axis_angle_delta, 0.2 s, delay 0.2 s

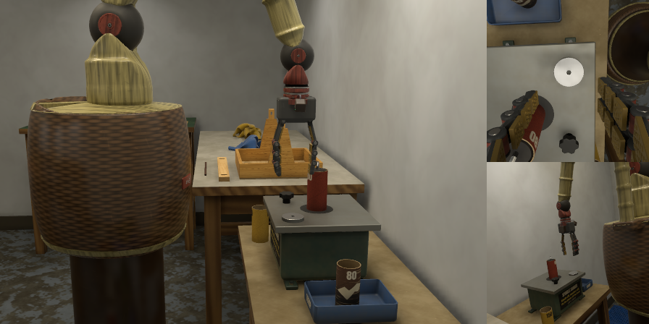R 459 92 310, 0 1 -100, -96 -28 0, 71. Base. Camera 596 -1128 574, -21 96 -20, 98 22 0

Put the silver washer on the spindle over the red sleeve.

position: 0.1 0.0 -6.5; rotation: -0.99 0.04 0.13 0.4
base: 0.0 0.0 0.0
